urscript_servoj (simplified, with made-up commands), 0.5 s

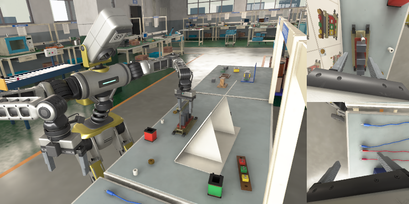R joints 129 76 -122 110 -80 92 -88, 379 -371 193, 0 0 -100, 87 50 0, 110. L joints 111 83 -114 127 89 -87 136, 325 337 123, 0 2 -100, -100 -3 0, 59. Torso joints 386. Base. Camera 953 -552 612, -65 66 -37, 73 68 -6
right: servoj([2.2458, 1.3254, -2.1313, 1.9277, -1.3928, 1.6126, -1.5343])
right: rq_move(0)
left: servoj([1.9373, 1.4547, -1.9893, 2.2252, 1.5511, -1.5158, 2.3674])
left: rq_move(117)
set_torso([0.386])
set_base([0.000, 0.000, 0.0000])

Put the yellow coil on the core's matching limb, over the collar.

left: servoj([1.9563, 1.5767, -1.8793, 2.0991, 1.4977, -1.6085, 1.3055])
left: rq_move(92)
set_base([0.000, 0.000, -0.0001])
